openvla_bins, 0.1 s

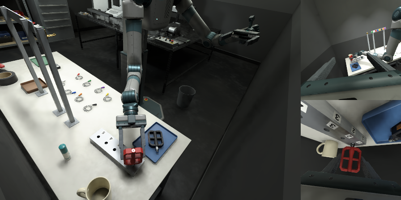R -70 224 582, 11 90 -42, 98 -3 19, 75. L 457 -326 791, -75 42 -50, -66 -45 61, 128. Camera 642, 10 -76 -64

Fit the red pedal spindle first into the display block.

128 128 128 129 128 128 202 128 128 128 128 128 128 255
